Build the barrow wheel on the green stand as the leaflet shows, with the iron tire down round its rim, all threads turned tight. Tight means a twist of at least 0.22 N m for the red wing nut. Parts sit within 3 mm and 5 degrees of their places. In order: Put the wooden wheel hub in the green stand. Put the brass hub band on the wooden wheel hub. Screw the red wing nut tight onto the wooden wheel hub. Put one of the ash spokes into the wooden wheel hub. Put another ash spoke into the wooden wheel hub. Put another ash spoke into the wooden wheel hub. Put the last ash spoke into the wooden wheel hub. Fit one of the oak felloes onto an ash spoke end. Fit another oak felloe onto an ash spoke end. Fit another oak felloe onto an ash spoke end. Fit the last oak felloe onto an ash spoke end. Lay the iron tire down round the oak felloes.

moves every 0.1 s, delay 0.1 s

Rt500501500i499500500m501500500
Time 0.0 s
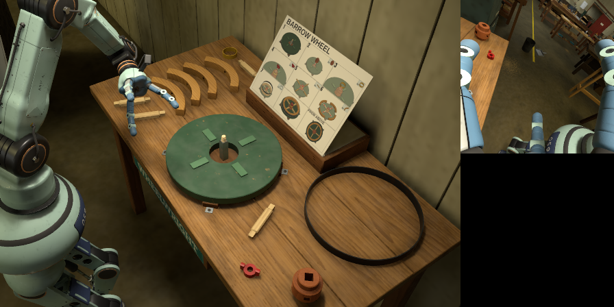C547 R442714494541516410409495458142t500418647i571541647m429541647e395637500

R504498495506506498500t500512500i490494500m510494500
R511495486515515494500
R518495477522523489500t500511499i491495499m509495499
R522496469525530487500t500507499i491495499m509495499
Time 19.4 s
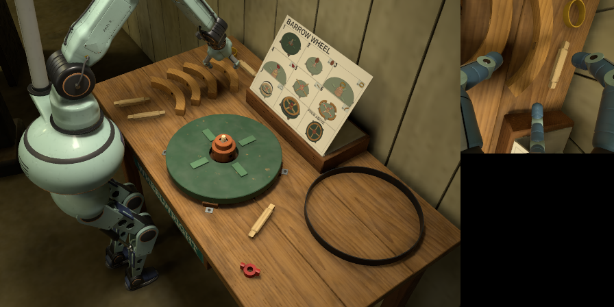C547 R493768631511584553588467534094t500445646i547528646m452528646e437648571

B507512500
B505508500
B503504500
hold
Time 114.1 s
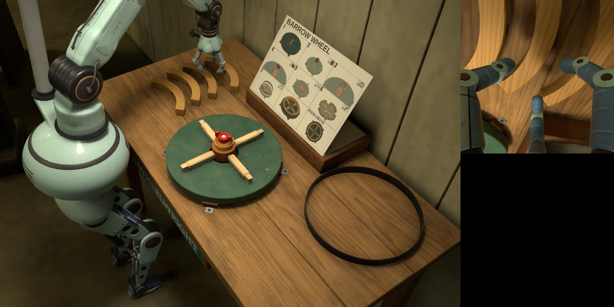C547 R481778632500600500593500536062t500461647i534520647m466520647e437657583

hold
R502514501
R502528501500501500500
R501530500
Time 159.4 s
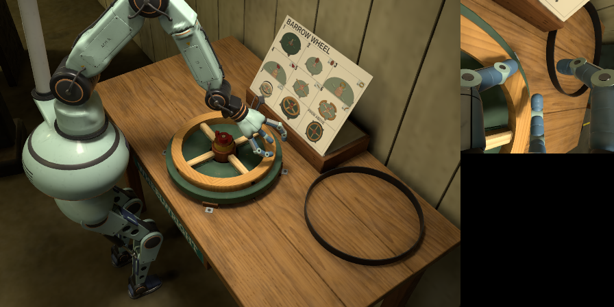C547 R534767514570571489529458414056t500464647i531518646m469518647e449647531

R500501500
hold
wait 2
R500500499 B500499500
B500497500
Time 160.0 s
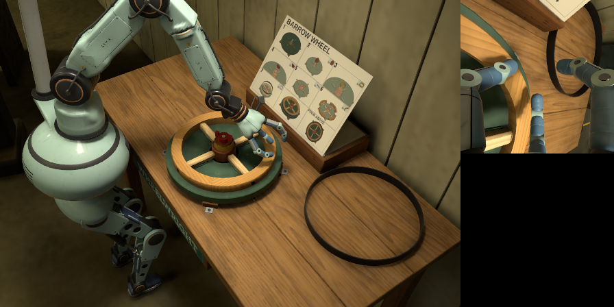C547 R534768514570571489529458414056t500464647i531518646m469518647e449647531

B500495500
B500493500
B500490500
B500487500
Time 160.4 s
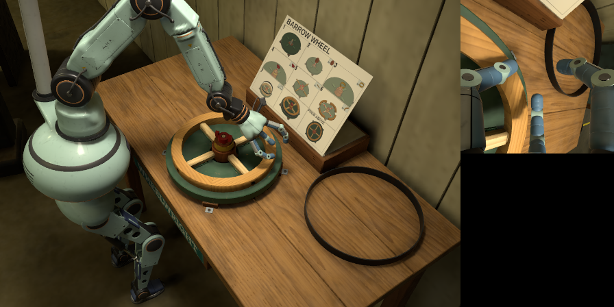C547 R535768512570571489529458414056t500464647i531518646m469518647e450647529

B499484500
B499482500
B500480500
B500478500
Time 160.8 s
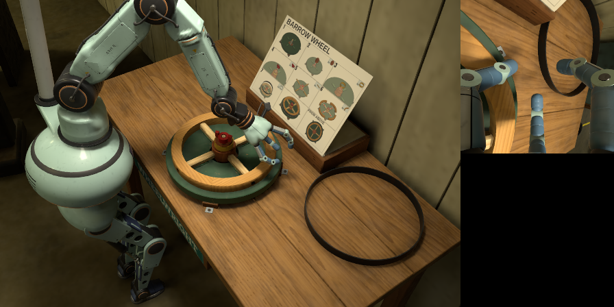C547 R539768506570571489529458414056t500464647i531518646m469518647e454647523

B500476500
B500473500
B500471500
B500470500
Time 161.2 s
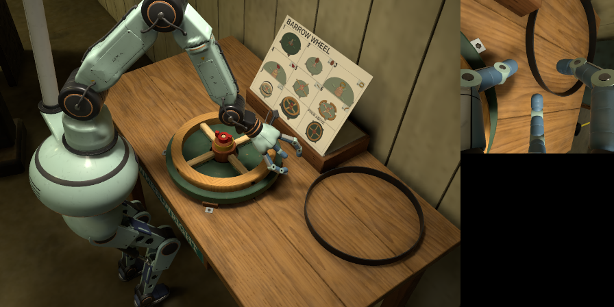C547 R545768497570571489529458414056t500464647i531518646m469518647e460647514

B500468500
B500467500
R500500500 B499466501
B499465501
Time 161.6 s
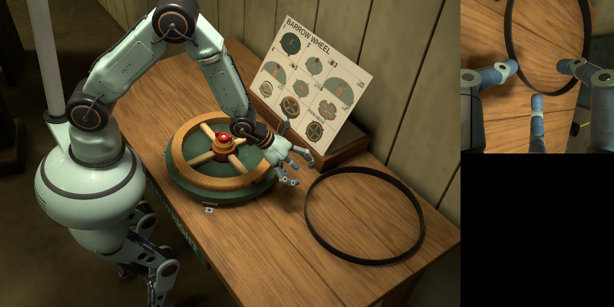C547 R553768484569571489529458414056t500464647i531518646m469518647e467647502

B500463500
B500462500
B500462500
B500461500
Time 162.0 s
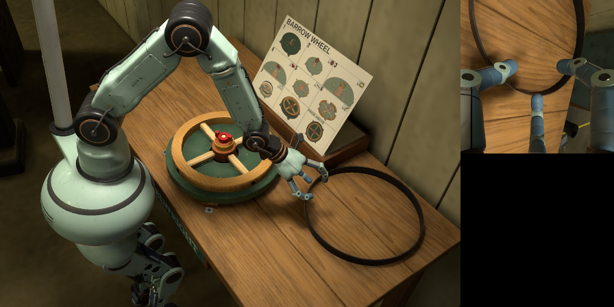C547 R562768471569571489529458414056t500464647i531518646m469518647e476647489

B499461500
B499461500
B500460500
B500461500
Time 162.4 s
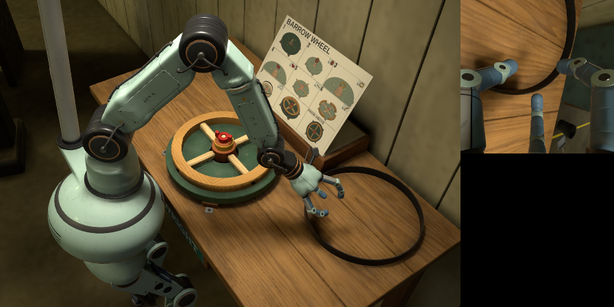C547 R571768456570571489529458414056t500464647i531518646m469518647e485647474

B500461500
B500462500
B499463500
B499464500
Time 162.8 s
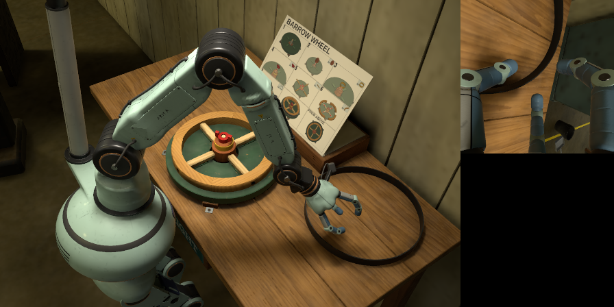C547 R580768441569571489529458414056t500464647i531518646m469518647e494647460

B500465500
B500465500
B500467501
B500469501
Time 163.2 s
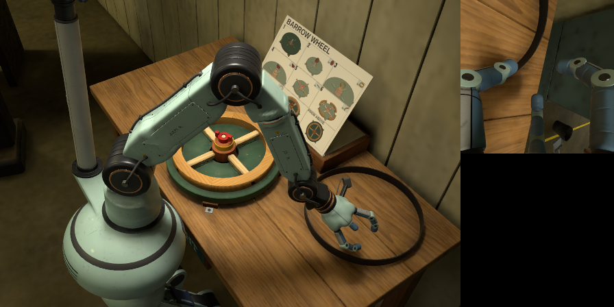C547 R588768428569571489529458414056t500464647i531518646m469518647e503647446

B500471500
B500472500
B500474500
B499476500
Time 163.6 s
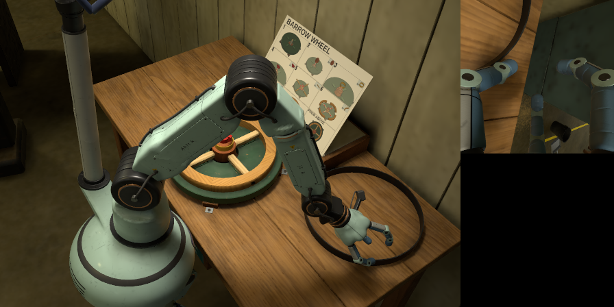C547 R596768417569571489529458414056t500464647i531518646m469518647e511647433

B499479500
B500481500
B500483500
B500486500
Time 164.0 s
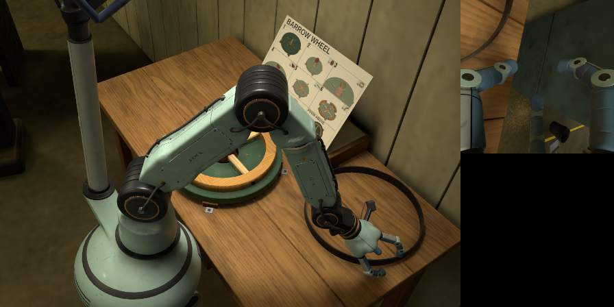C547 R600768410570571489529458414056t500464647i531518646m469518647e515647427

B500488500
B500490500
B500493500
B500496500
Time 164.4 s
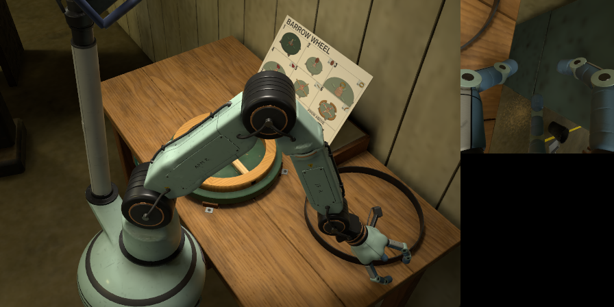C547 R603768406570571489529458414056t500464647i531518646m469518647e518647422

hold
hold
hold
hold
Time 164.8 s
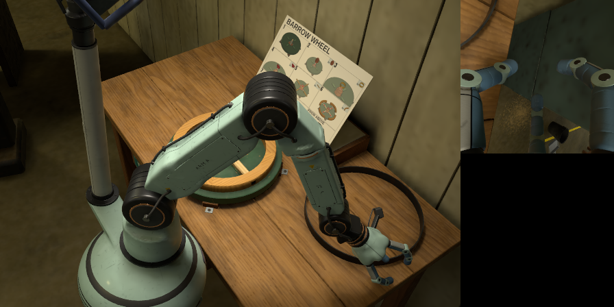C547 R603768405570571489529458414056t500464647i531518646m469518647e518647421

hold
R512502514502500511500
R523503527505500522500
R528504534506500527500
R527505533505499528500
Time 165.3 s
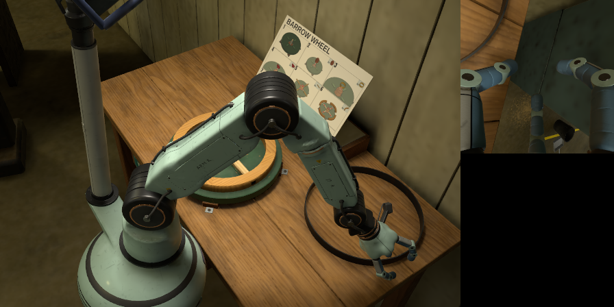C547 R608769411557582492535466413056t500464647i531518646m469518647e520648424

R526508533505499529500
R524512531505500529500
R518515523503501525500
R511515515502501519500
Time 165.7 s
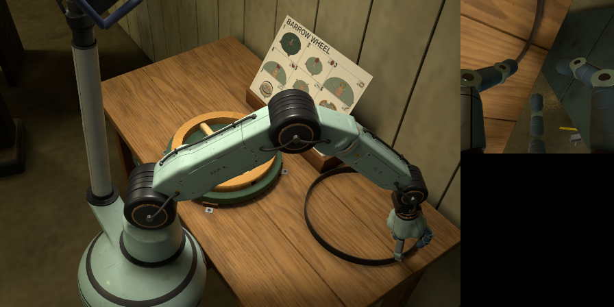C547 R618773425518598498545490411056t500464647i531518646m469518647e533665427

R504508507501501510500
hold
R500499500
hold
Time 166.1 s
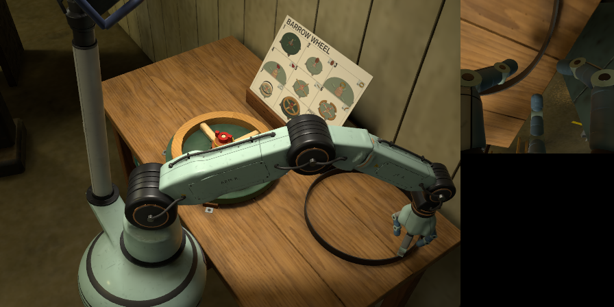C547 R620777429500600499544500410056t500464647i531518646m469518647e541680428

hold
hold
hold
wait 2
R503513499t500513500i490495500m510494500
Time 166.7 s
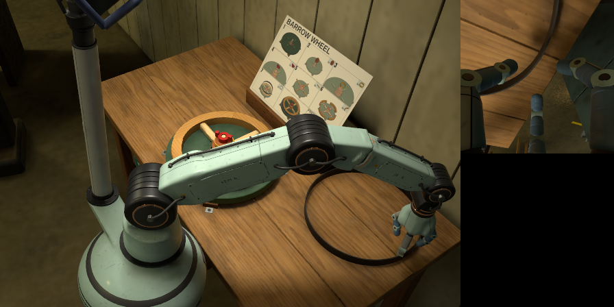C547 R620777429500600500544500410056t500464647i531518646m469518647e541679428

R505526499
R504530499t500513499i490495500m511494500
R503526499i496498500m505498500
R501522499i496498500m504498500
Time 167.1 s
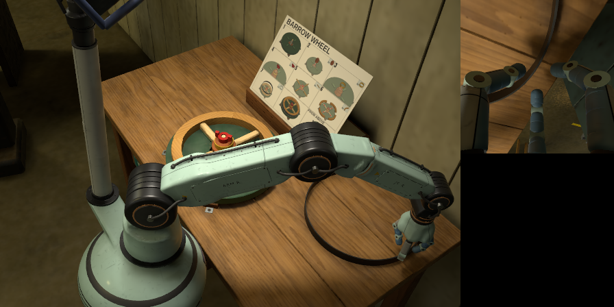C547 R622786428500600500544500410034t500476647i523513646m478512647e543686428

R500520500t500503499i497498499m503498499
R500512500t500506498i493496497m508496497
R500504500t500501500i498499499m502499499
Rt500502499i496497498m505497498
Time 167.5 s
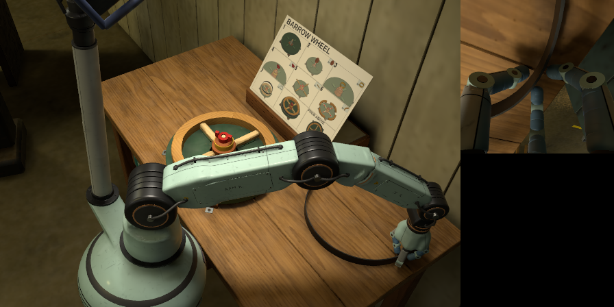C547 R622794428500600500544500410024t500481646i518511646m483510646e545692428

Rt500496502i502501502m497502502
Rt500502501i499499502m501499502
R499501500m501499502
R499501499t500505500i497498500m504498500
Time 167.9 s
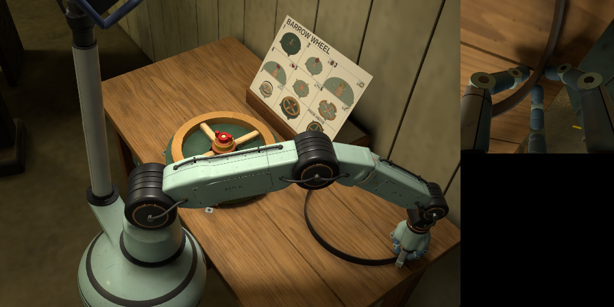C547 R622794428500600500544500410020t500483646i516509647m485509647e545691428

R499501499t500505500i496498500m505497500
Rt500505500i496498500m505497500
Rt500505500i496498500m505497500
Rt500505500i496497500m505497500
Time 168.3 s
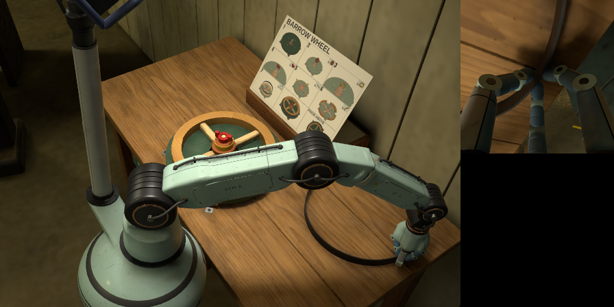C547 R622795428500600500544500410010t500488646i513507647m489506647e545691428

Rt500501500i496497500m505497500
Rt500499500i496497500m501499499
Ri495497500
Ri495497500
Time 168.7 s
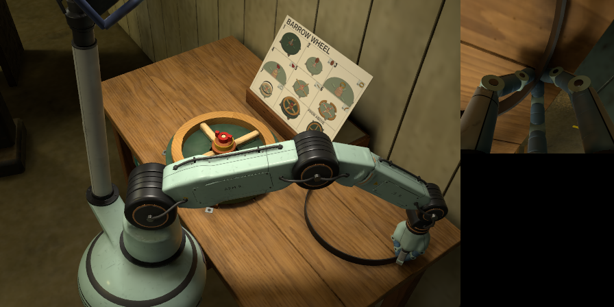C547 R622795428500600500544500410005t500488647i509505647m492505647e545691428

Rt500502499i498499499m502498499
Rt500511495i488493492m513492493
Rt500519489i479487482m523486484
Rt500523485i473483476m528484477
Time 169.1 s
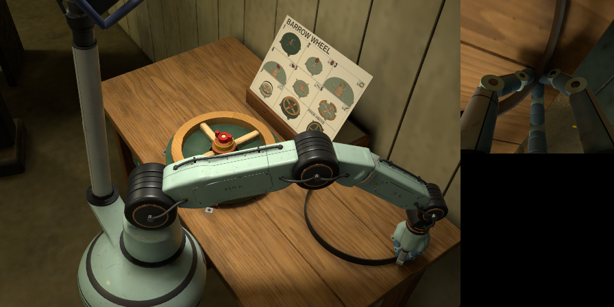C547 R622795428500600500544500410001t500489646i506504647m494504646e545691428

Rt500522486i474484477
hold
R500498500m526484478
R500496501
R500493501499500499500
R499488501498500499500
R499482502497500499500
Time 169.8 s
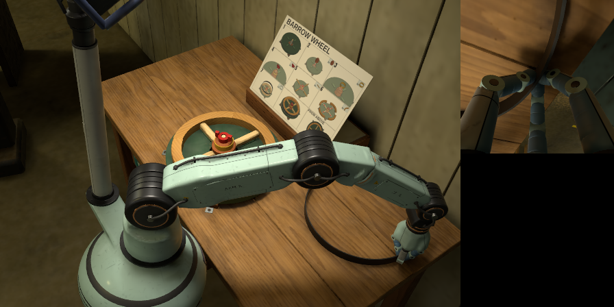C547 R622794428501600499544499410000t500491646i505504646m495503646e544690428

R498476503496500498500
R497466506494500497500
R495458509492500496500
R493454512491500496500
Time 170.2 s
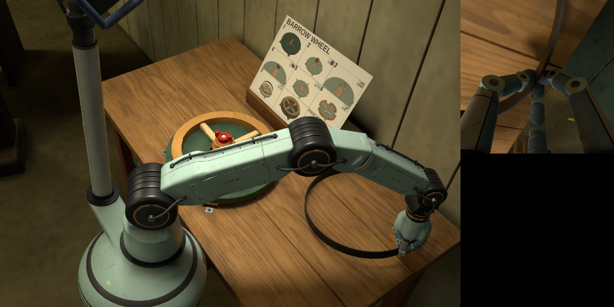C547 R621781430505599491544490411000t500490646i505504646m495504646e539677432

R492451516491500496500
R491451519490500495500
R489451522490500495500
R487452525490500496500
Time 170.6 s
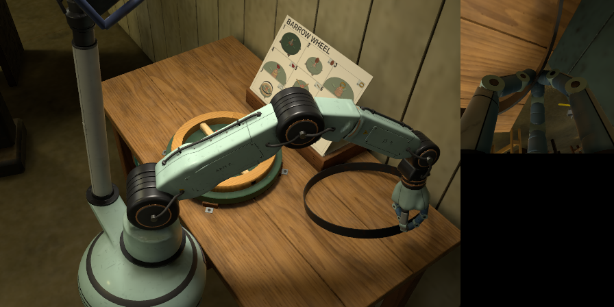C547 R618763435511597478543476413000t500490646i505504646m495504646e532666438

R485454527490500496500
R484458530490500495500
R483460534490500495500
R481463537491500496500
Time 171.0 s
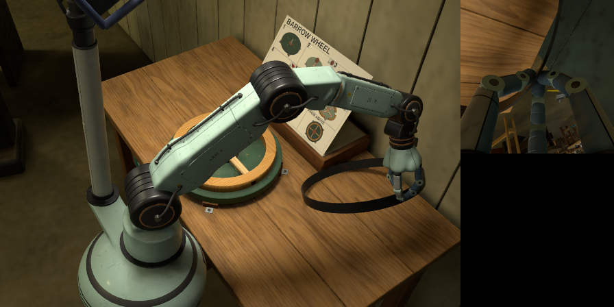C547 R613743446519591463540459418000t500490646i505505646m496504646e523656445

R480466540491500496500
R479469543491500496500
R477473545490500496500t500522486
R476477545491500497500
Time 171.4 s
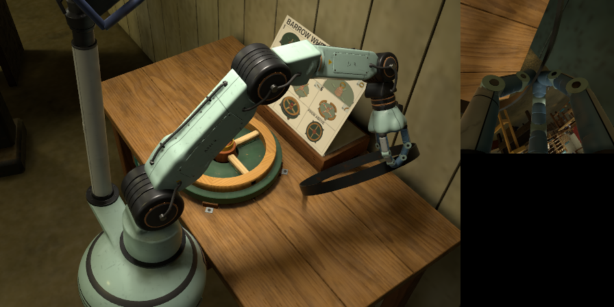C547 R606726461526583450536444426001t500490646i505506646m496506646e514651454

R477481546491500497500
R478486545492500497500
R479490542493501497500
R481494538493501498500
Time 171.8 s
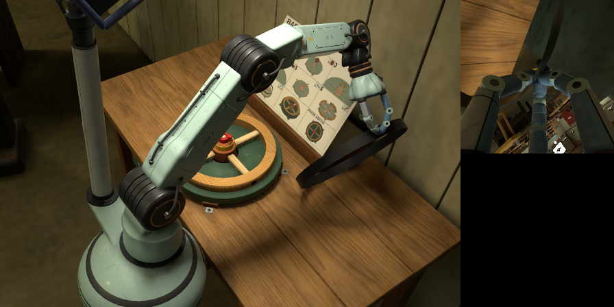C547 R596715479532572438532431435001t500490646i506507646m496506646e509653465

R484497532494500499500
R488497525496500499500
R492493517498500500500
R495492510
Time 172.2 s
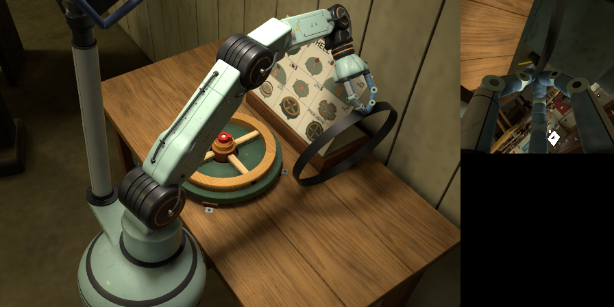C547 R590710492535564431528423443002t500489647i506506646m496506646e507659474

Rt500525484
hold
hold
hold
